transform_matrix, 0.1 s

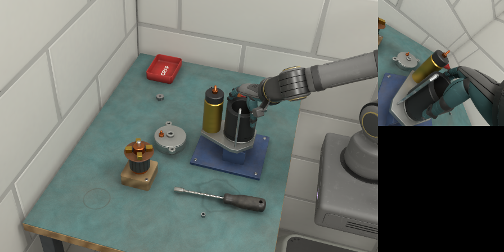R 408 43 147, 12 -10 -99, 75 -64 16, 77, tips 13 -5 105, 19 85 103, 3 83 107. Base. Camera 320 977 901, 18 -73 -66, -96 -27 4
matrix: 0.649 0.752 0.118 0.408 0.761 -0.640 -0.102 0.043 -0.002 0.156 -0.988 0.147; gripper: 0.077; thumb: 0.013 -0.005 0.105; index: 0.019 0.085 0.103; middle: 0.003 0.083 0.107
base: 0.000 0.000 0.000

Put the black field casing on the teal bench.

matrix: 0.649 0.752 0.115 0.408 0.761 -0.641 -0.100 0.042 -0.002 0.152 -0.988 0.150; gripper: 0.062; thumb: 0.013 0.029 0.106; index: 0.018 0.064 0.105; middle: 0.004 0.059 0.104
